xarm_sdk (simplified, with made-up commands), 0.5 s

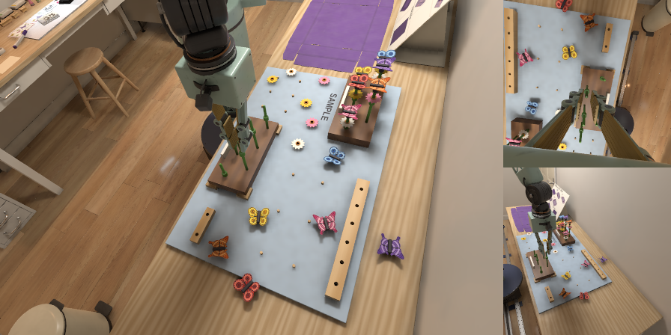R 675 202 997, 0 0 -100, -33 -94 0, 20. Base. Camera 1092 349 1531, -53 -17 -83, -7 99 -15
arm.set_servo_cartesian([674.7, 201.9, 997.3, 179.9, 0.1, -19.5])
arm.set_gripper_position(97)
base.move(0.0, 0.0, 0.0)

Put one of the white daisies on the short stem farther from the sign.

arm.set_servo_cartesian([667.9, 203.6, 1045.5, 180.0, 0.1, -19.5])
base.move(-0.1, 0.0, 0.0)
